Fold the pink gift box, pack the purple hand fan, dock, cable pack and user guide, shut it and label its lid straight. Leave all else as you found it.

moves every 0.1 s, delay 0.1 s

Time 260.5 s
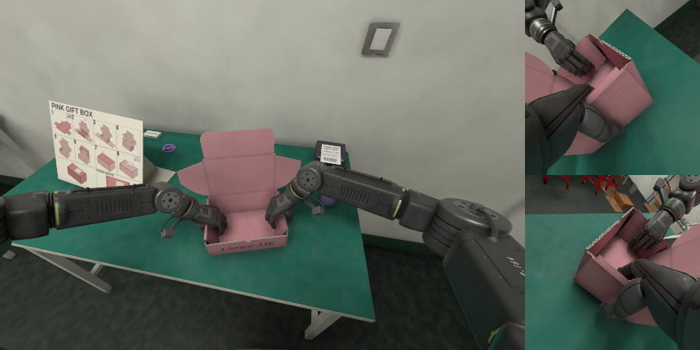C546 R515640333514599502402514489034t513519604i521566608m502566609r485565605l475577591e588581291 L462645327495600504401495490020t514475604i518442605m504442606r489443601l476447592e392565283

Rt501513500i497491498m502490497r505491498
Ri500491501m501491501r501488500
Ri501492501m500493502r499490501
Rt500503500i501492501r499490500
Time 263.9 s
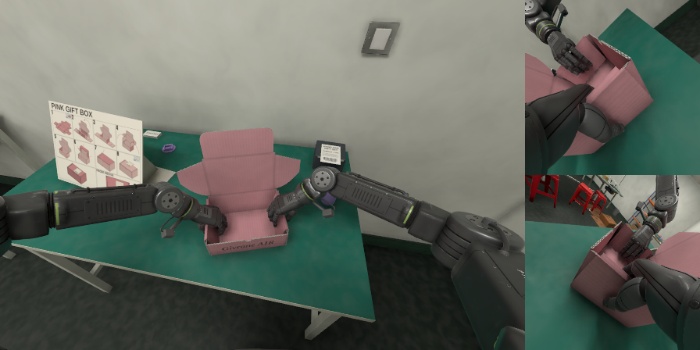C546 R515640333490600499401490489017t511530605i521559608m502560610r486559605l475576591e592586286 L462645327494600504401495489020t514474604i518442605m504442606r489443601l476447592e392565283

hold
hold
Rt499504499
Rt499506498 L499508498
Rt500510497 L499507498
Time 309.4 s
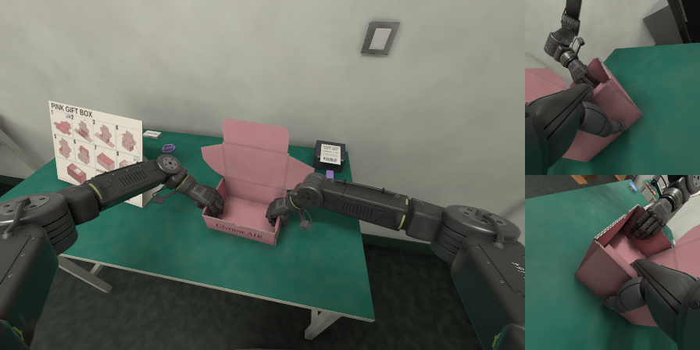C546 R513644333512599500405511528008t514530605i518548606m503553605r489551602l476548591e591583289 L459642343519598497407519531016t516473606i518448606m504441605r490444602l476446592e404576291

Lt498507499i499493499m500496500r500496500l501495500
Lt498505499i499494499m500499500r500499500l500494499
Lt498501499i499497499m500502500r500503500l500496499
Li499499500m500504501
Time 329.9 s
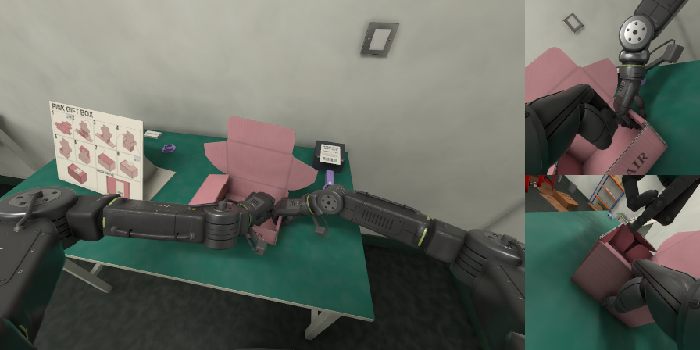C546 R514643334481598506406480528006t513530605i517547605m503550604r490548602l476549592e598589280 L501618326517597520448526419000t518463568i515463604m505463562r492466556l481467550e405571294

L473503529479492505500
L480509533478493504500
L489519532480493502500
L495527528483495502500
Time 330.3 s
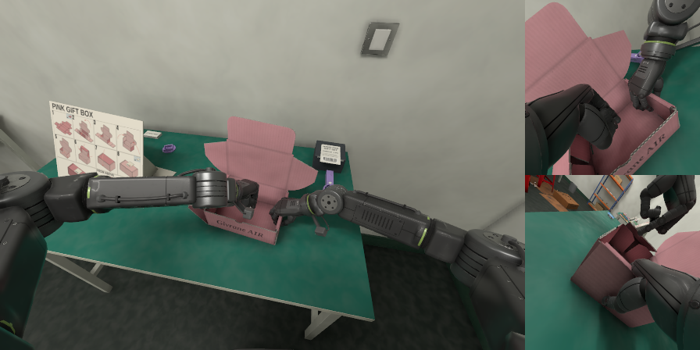C546 R514643334481598506406480528006t513530605i517547605m503550604r490548602l476549592e598589280 L492619336510599496455502411000t518463568i515460605m505463562r492466556l481467550e406565295

L498535519489497501500e516508508
L499538512494498501500
L500541506
L500538503
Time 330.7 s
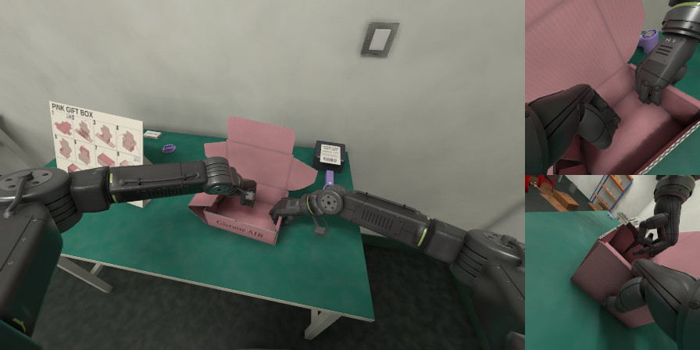C546 R514643334481598506406480528006t513530605i517547605m503550604r490548602l476549592e598589280 L491631342510598483458489410000t518463568i515460605m505463562r492466556l481467550e411569298

L500527501
hold
hold
hold
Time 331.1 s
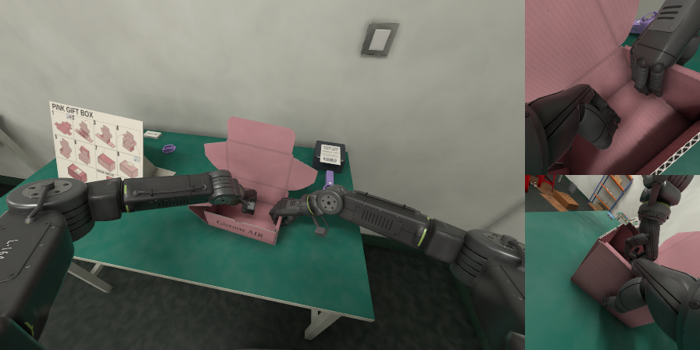C546 R514643334481598506406480528006t513530605i517547605m503550604r490548602l476549592e598589280 L491639342509598483459489410000t518463568i515460605m505463562r492466556l481467550e412573297

Ri500494498m500500501r500501500l500501500
Rt501515495i499504500m500504502r501504500l500504500
hold
Rr501504499l501504500
Ri499504500r500504500l501504500
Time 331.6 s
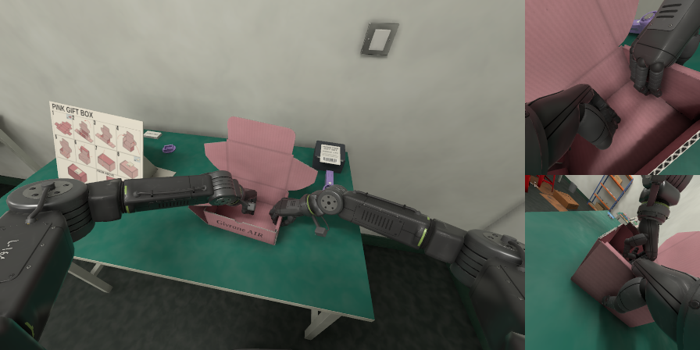C546 R514643334481598506406480528008t513531604i516550605m503554606r490551602l476553592e598589280 L491639342509598484459489410000t518463568i515460605m505463562r492466556l481467550e412573297

Ri500503500r499503500l501504500
Rl501505500
hold
hold
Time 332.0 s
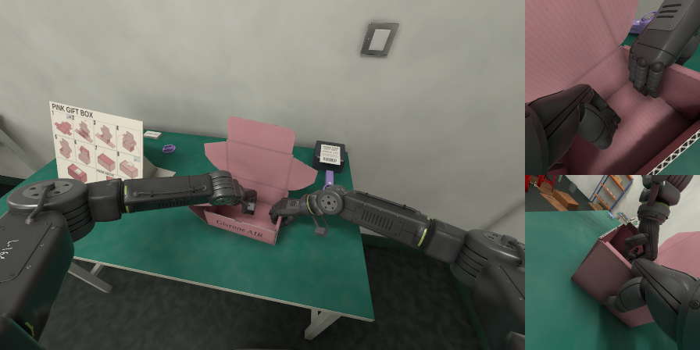C546 R514643334481598506406480528010t513531604i516553605m503554606r490554602l476558593e598589280 L491639342509598484459489410000t518463568i515460605m505463562r492466556l481467550e412573297

hold
L498481500
L497462499500500499500
L496448499500500498500e486472499
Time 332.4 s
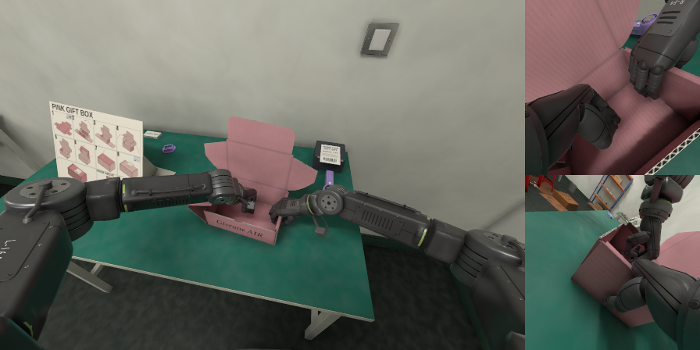C546 R514643334481598506406480528010t513531604i516553605m503554606r490555602l477559593e598589280 L491634342510598484459489410000t518463568i515460605m505463562r492466556l481467550e410570297

L493446499500499496500e483472496
L484448500499498491500e473476487
L474453502499496486500e465483478
L462460505499494481500
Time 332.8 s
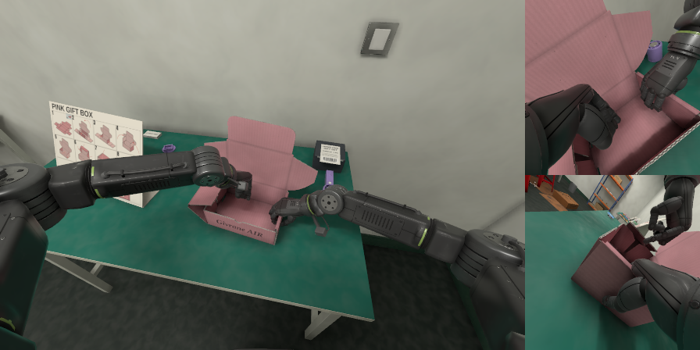C546 R514643334481598506406480528010t513531604i516553605m503554606r490555602l477559593e598589280 L487615341519597484460493409000t518463568i515460605m505463562r492466556l481467550e401561293

L453467507499492478500
L448473508498491476500
L449477509499491476500
L464485507499494483500
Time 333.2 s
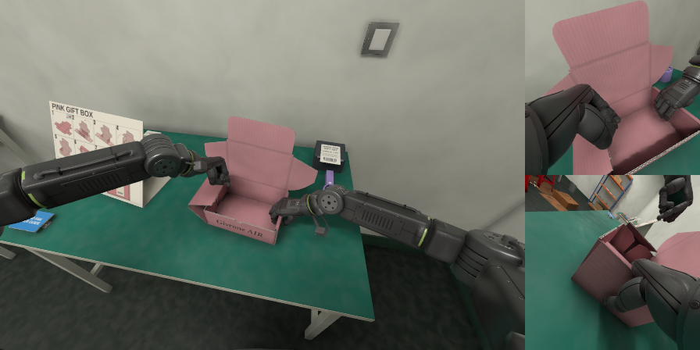C546 R514643334481598506406480528010t513531604i516553605m503554606r490555602l477559593e599589280 L471604344546588486468502405000t518463568i515460605m505463562r492466556l481467550e387561279

hold
hold
hold
hold
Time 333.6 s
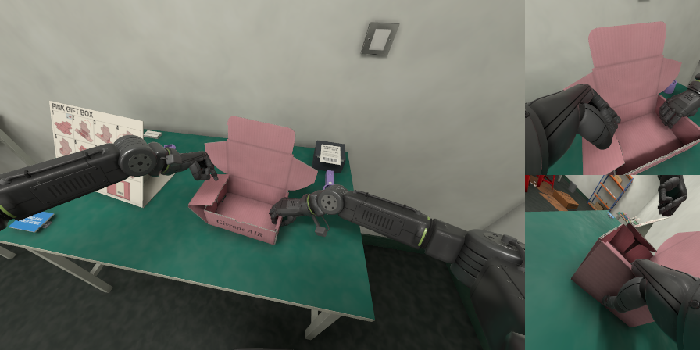C546 R514643334481598506406480528010t513531604i516553605m503554606r490555602l477559593e598589280 L467602345553584487471504404000t518463568i515460605m505463562r492466556l481467550e384561275

L499501501
hold
Lt500500502i499497501m500500501
Lt499502515i499485504m499499510r500501504l500500501
Lt497516532i500469504m499492527r499499521l501502512
Lt496536534i501461500m498468539r498477542l499491532
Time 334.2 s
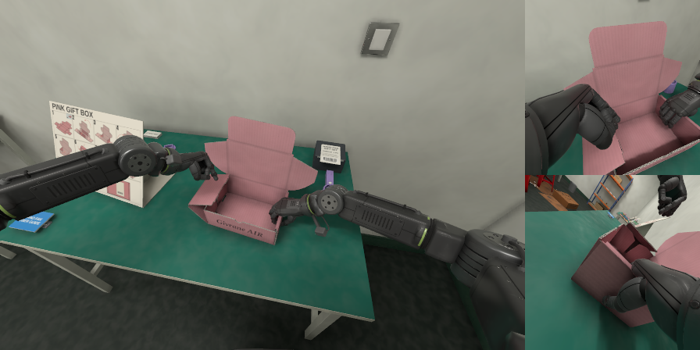C546 R514643334481598506406480528010t513531604i516553605m503554606r490555602l477559593e599589280 L467602345553584487471503404000t517463575i514453607m505464568r492467558l481468551e384561275

Lt496545522i503464497m499450532r498454542l496464539
Lt498533507i502477496m499455517r499446525l494445524
Lt499517499i503487496r500467507l496456507
Lt500507498m500490499r500485499l499475495
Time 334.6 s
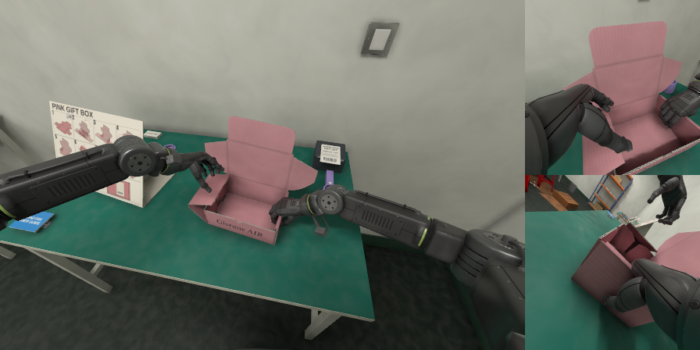C546 R514643334481598506406480528010t513531604i516553605m503554606r490555602l477559593e599589280 L467602345553584487471503404077t513506604i516416606m503416606r490421604l477428592e384561275

Lr500493499l500491496
Ll500495497
L492503505500499496500t500490501i500503500m500506500r500505499l500505502
R499515499 L479506512499498490500t500484502i500509500m500512501r500511500l500510505
